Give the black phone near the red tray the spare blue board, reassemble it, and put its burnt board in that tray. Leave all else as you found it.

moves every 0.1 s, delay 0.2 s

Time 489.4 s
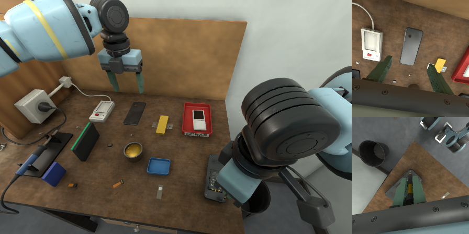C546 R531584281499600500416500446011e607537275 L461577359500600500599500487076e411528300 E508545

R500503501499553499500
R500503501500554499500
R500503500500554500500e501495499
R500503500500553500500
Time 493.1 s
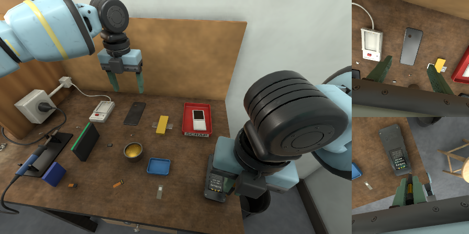C546 R531582281499600500599501490011e606543276 L461577359500600500599500487076e411528300 E508545

R500500500501447500500
R500500500500447501500e502500499
R500500500500447501500
R500499500501451500500
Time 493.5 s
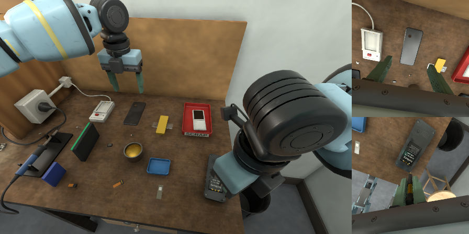C546 R531582281500600500576500565011e606541275 L461577359500600500599500487076e411528300 E508545

R500500500501470500500
R500500500500490500500
hold
hold
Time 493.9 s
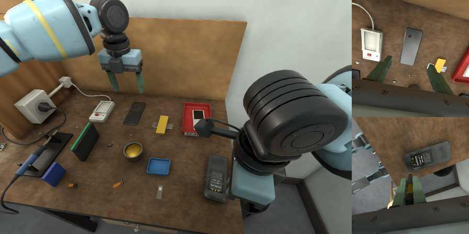C546 R531582281499600501529500596011e606542275 L462577359500600500599500487076e411528300 E508545

R500506500500500500500
R501512500500503500500
R501509500500522500500
R501504500500542500500e501497499
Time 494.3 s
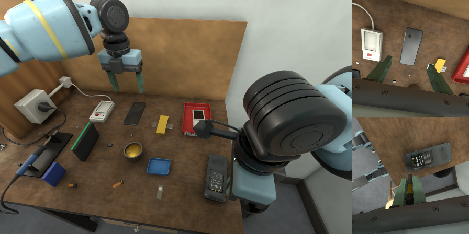C546 R531584281500600500529500596011e606544275 L461577359500600500599500487076e411528300 E508545

R501504500499551499500e500496500
R501504500499553499500e500498500
R501504500500553499500e500499500
R501504500500554499500e500499500
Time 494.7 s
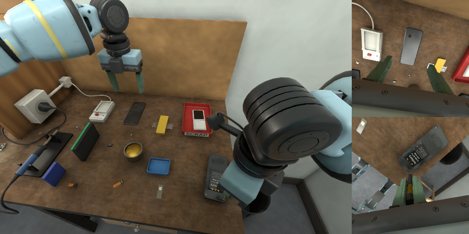C546 R531584281499600500579501561011e607542275 L462577359500600500599500487076e411528300 E508545

R501504500499554499500e500498500
R500504500499553499500e501496500
R500504500499553499500
R501504500500553499500
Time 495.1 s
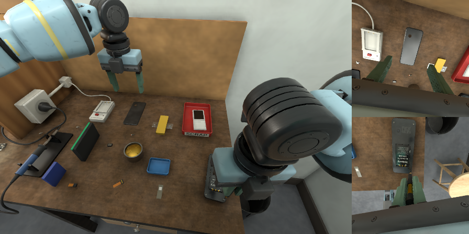C546 R531584281499600500599501485011e607541275 L462577359500600500599500487076e411528300 E508545

R501504500500553499500
R501504499499553500500
R500504499499553500500e502496499
R500504499499554499500e501494500
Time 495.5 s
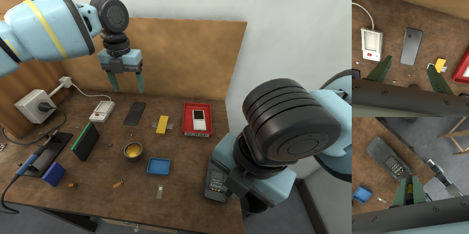C546 R531584281499600501558501419011e607540275 L461577359500600500599500487076e411528300 E508545

R500504499499553499500e498497501
R500504500499553500500e500499500
R500504500499553500500e500498500
R500504500499553500500e499498500
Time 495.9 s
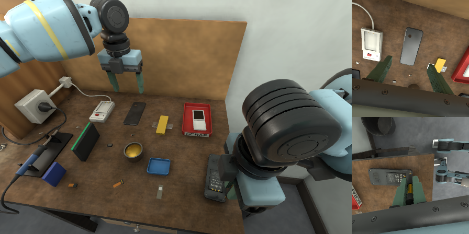C546 R531584280500600501482501402011e607538275 L461577359500600500599500487076e411528300 E508545

R500504500499553500500e499499500
R500504500499553500500e499499500
R500504500499554500500e499498500
R500504500499554500500e501496499
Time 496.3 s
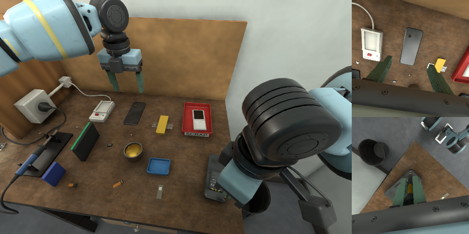C546 R531584280499600501417500445011e607536275 L462576359500600500599500487076e411528300 E508545

R500504501499553500500e501496499
R500504501499553500500
R500504500499553499500
R501504500499553499500
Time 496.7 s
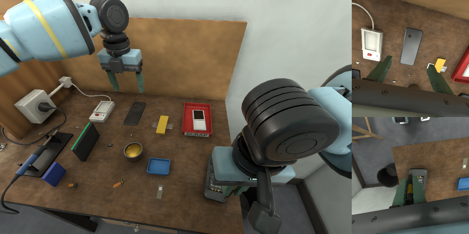C546 R531584281499600500402499522011e607534275 L461577359500600500599500487076e411528301 E508545

R501504500500553500500e500497499
R501503500500550500500e500495499
R501498500499531500500
R501493500499508500500
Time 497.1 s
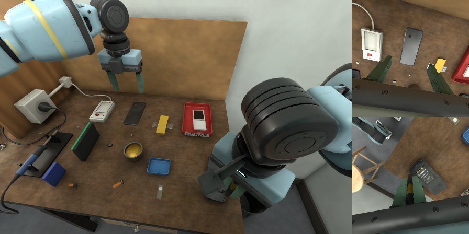C546 R531584281499600501447499585011e607532274 L461577359500600500599500487076e411528301 E508545

R500492500500480500500
R500496500501458500500
R500500500501450500500e498503501
R500500500501448500500
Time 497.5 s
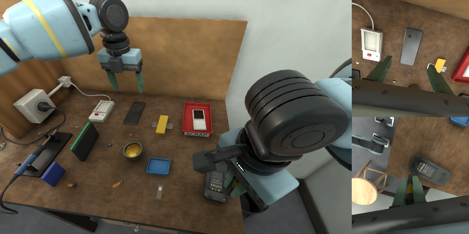C546 R531582280499600500443500582011e607532274 L461576358500600500599500487076e411528300 E508545

R500500500500448500500
R500500500500448500500
R500500500501448500500e498505501
R499500500501447500500
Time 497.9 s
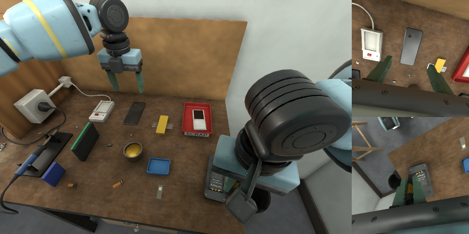C546 R531582281500600500401500517011e607534274 L461576359500600500599500487076e411528300 E508545

R500500500500447500500
R500501500500448500500e501502500
R500501500500448500500
R500500500501448500500
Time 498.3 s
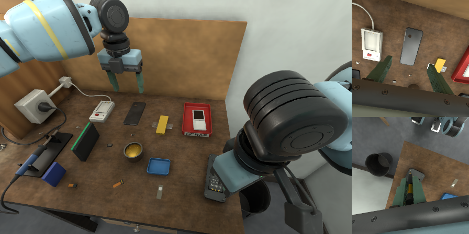C546 R531582281500600500419500441011e607537275 L461577359500600500599500487076e411528300 E508545

R500500500501448500500
R500500500501448500500
R500500500500447500500
R500500500500447500500e499503501
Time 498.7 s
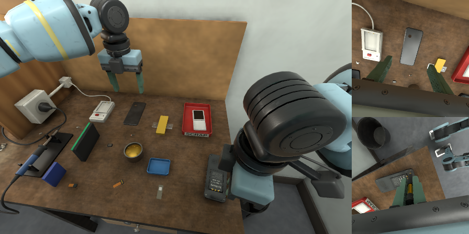C546 R531582281500600500486500401011e607539275 L461577359500600500599500487076e411528300 E508545

R500500500501448500500
R500499500501448501500
R500499500500448500500
R500501500500448500500e500502500
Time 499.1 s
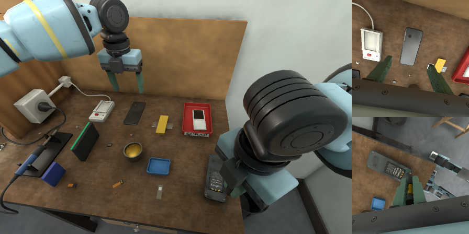C546 R531582281500600501562501421011e606541275 L461576358500600500599500487076e411528300 E508545

R500501500501447500500
R500500500501448500500
R500500500500448500500
R500500500500447501500e501496499
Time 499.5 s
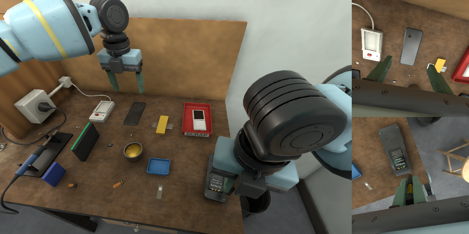C546 R531582281500600501599500490011e606543276 L461577359500600500599500487076e411528300 E508545

R500500500500448501500e503488498
R500499500501448500500
R500500500501448500500
R500500500500451501500e500503500
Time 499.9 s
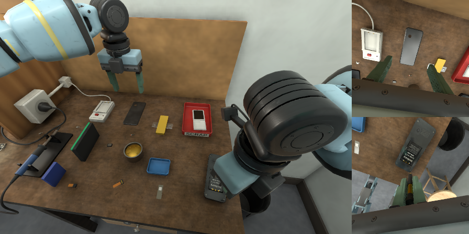C546 R531582281500600500577500564011e606541275 L461577359500600500599500487076e411528300 E508545

R500500500500470501500
R500500500500490500500
R500500500500498500500
hold
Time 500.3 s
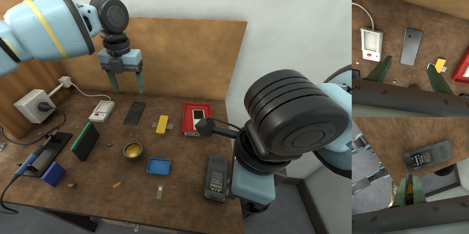C546 R531582281499600500531500595011e606541275 L461576358500600500599500487076e411528300 E508545

hold
R500506500
R500511500500504500500
R501508500500522500500
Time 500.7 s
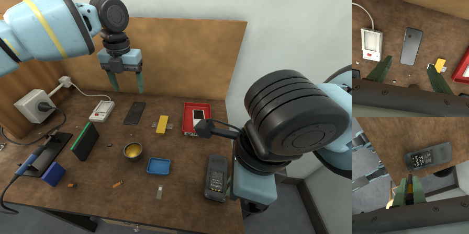C546 R531582281499600500530500595011e606542275 L461576359500600500599500487076e411528300 E508545

R501503500500542499500
R501504500499551499500
R501504500499553499500e500497500
R501504500499553499500e502494499
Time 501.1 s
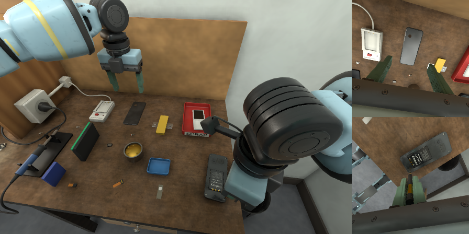C546 R531584281499600501567500574011e607543275 L461576359500600500599500487076e411528300 E508545

R501504500499553499500
R501504500499553499500
R501504499500553499500
R501504499500553499500
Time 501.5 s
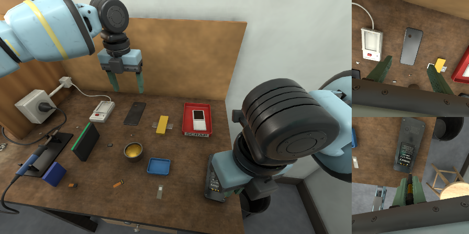C546 R531585281499600500600501504011e607541275 L462577359500600500599500487076e411528301 E508545

R501504500499553499500e501497500
R501503500499553500500e499496500
R500503500499554499500
R500504500499553499500
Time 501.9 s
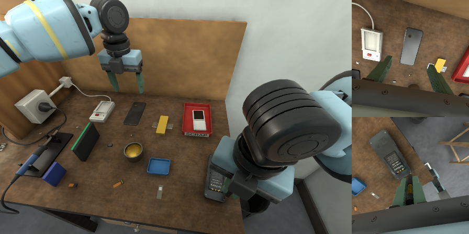C546 R531584281499600501572501431011e607540275 L461577359500600500599500487076e411528301 E508545

R500504500499553500500e501496499
R500503500499553500500e501495499
R500503500499553500500
R500503500499553500500
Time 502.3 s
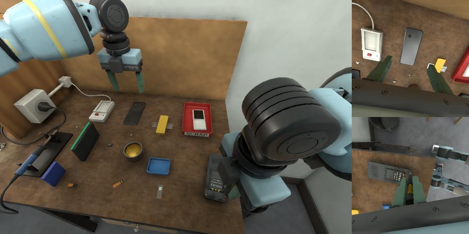C546 R531584281499600500500500400011e607538275 L462576359500600500599500487076e411528300 E508545

R500503500499553500500e502497499
R500504500499553499500
R500504500499553499500
R501504500500554500500e500497499
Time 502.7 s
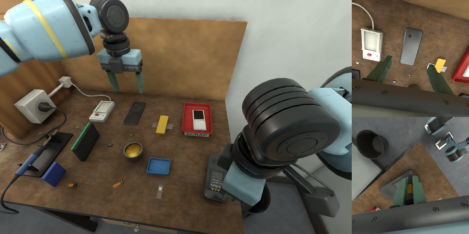C546 R531584281499600500429499430011e607536275 L461577359500600500599500487076e411528300 E508545

R501504500500554500500e500496499
R501504500499553500500e500496499
R501504500499553500500e500496499
R501504500499553499500e500497500
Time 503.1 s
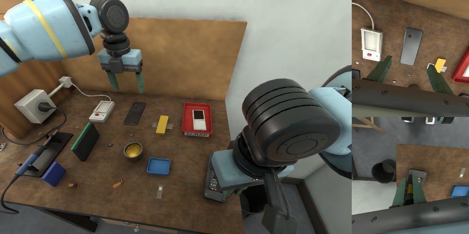C546 R531584281499600501400499503011e608534274 L461577359500600500599500487076e411528301 E508545

R501504500499553499500e500497500
R501504500499553499500e500498500
R501503500499549499500e499496500
R501497500500531500500
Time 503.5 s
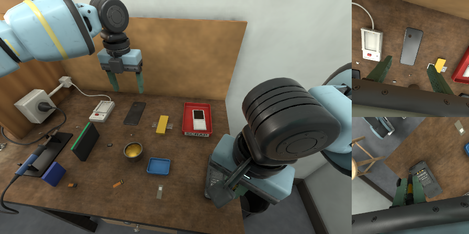C546 R531584281499600500433499574011e608532274 L462576359500600500599500487076e411528300 E508545

R501492500500508500500
R500492500500480500500
R500497500500458500500
R500500500501450500500
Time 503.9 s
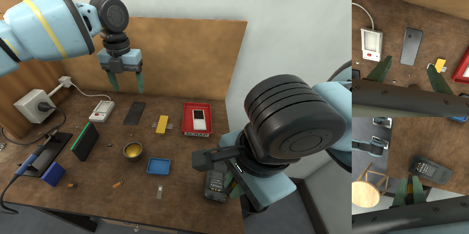C546 R531582281499600500458499591011e608530274 L461576358500600500599500487076e411528300 E508545

R500500500501448500500e499504501
R500500500500448500500
R500500500500448500500
R500500500501448500500
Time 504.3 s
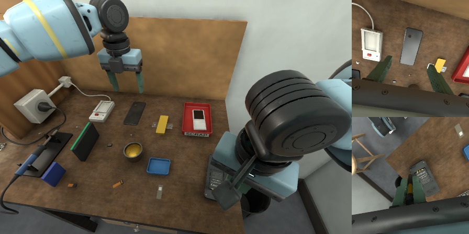C546 R531582281499600500407499537011e607533274 L461576359500600500599500487076e411528300 E508545

R500500500501447500500e498503501
R500500500500447500500
R500500500500448500500
R500500500501448500500
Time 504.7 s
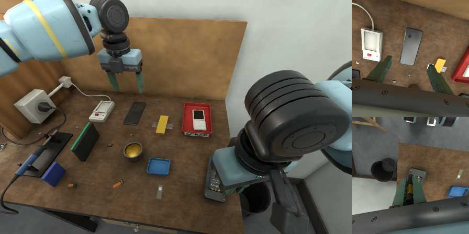C546 R531582281500600500409500459011e607535275 L461577359500600500599500487076e411528300 E508545

R500500500501448500500e501502500
R500500500500447500500
R500500500500448500500
R500500500501448500500
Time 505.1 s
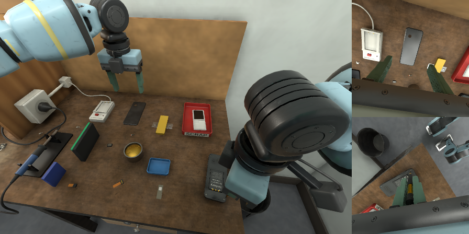C546 R531582281500600500466500406011e607538275 L461577359500600500599500487076e411528300 E508545

R500500500501447500500
R500500500500447500500e499503501
R500500500500448500500
R500500500501448501500
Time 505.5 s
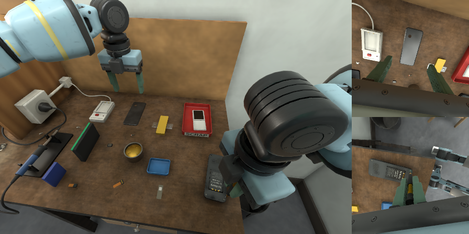C546 R531582281500600500544500410011e606540275 L461577359500600500599500487076e411528300 E508545

R500500500501447501500
R500500500500447500500e500501500
R499500500500448500500
R500500500501448500500
